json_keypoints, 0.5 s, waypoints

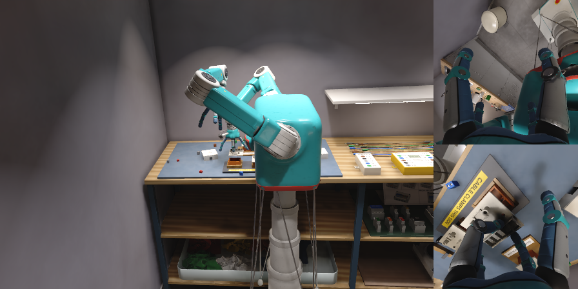R 256 -428 111, -1 1 -100, 1 -100 -1, 21, tips 0 -13 122, 76 0 122, 0 22 124, -80 0 120. L 271 60 426, 1 50 -87, -1 -87 -50, 126, tips 0 73 123, 73 0 123, 0 -73 123, -73 0 123. Base. Camera 98 1368 864, 13 -92 -37, -99 -11 -7
{"right": {"points": [257.2, -429.1, 230.8, 255.6, -407.3, 111.0, 256.0, -448.8, 110.6], "thumb": [0.0, -13.1, 122.2], "index": [76.0, 0.0, 121.6], "middle": [0.0, 21.8, 123.5], "ring": [-80.2, 0.0, 120.5]}, "left": {"points": [270.2, 0.3, 529.9, 270.6, -3.6, 389.5, 271.7, 123.2, 461.9], "thumb": [0.0, 72.7, 123.1], "index": [72.8, 0.0, 123.1], "middle": [0.0, -72.8, 123.1], "ring": [-72.8, 0.0, 123.1]}, "base": [0.0, 0.0, 0.000]}

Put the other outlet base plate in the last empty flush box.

{"right": {"points": [267.7, -415.4, 206.3, 266.2, -400.5, 86.4, 266.5, -428.2, 86.2], "thumb": [0.0, -4.1, 118.2], "index": [75.6, 0.0, 121.7], "middle": [0.0, 2.3, 114.0], "ring": [-85.0, 0.0, 117.2]}, "left": {"points": [270.7, 0.3, 529.7, 270.8, -3.5, 389.3, 272.0, 123.3, 461.9]}, "base": [-0.2, 0.0, 0.000]}
